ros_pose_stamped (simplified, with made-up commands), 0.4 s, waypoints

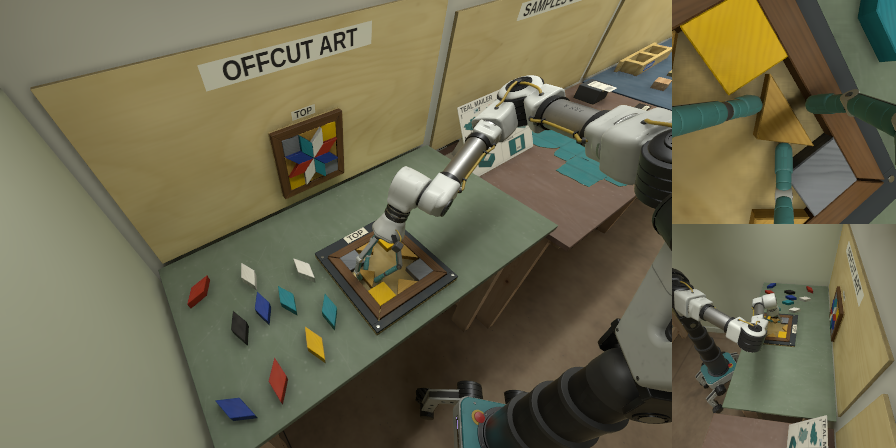R 503 -232 34, 28 28 -92, 94 -29 19, 41, tips 0 -27 199, 23 13 199, -24 13 200. Base. Camera 452 277 788, 17 -66 -73, -98 -20 -5
pose: {position: {x: 0.5030, y: -0.2317, z: 0.0337}, orientation: {x: -0.777, y: -0.597, z: -0.198, w: 0.027}}
gripper: {position: 0.0413}
thumb: {thumb_x: 0.0000, thumb_y: -0.0271, thumb_z: 0.1992}
index: {index_x: 0.0234, index_y: 0.0134, index_z: 0.1993}
middle: {middle_x: -0.0236, middle_y: 0.0133, middle_z: 0.1995}
base: {forward: 0.0000, left: 0.0000, turn_left: 0.000}

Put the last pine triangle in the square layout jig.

pose: {position: {x: 0.5175, y: -0.2173, z: 0.0341}, orientation: {x: -0.774, y: -0.595, z: -0.214, w: 0.028}}
gripper: {position: 0.0410}
thumb: {thumb_x: 0.0000, thumb_y: -0.0268, thumb_z: 0.1991}
index: {index_x: 0.0234, index_y: 0.0136, index_z: 0.1992}
middle: {middle_x: -0.0235, middle_y: 0.0134, middle_z: 0.1995}
base: {forward: -0.0001, left: 0.0000, turn_left: 0.000}
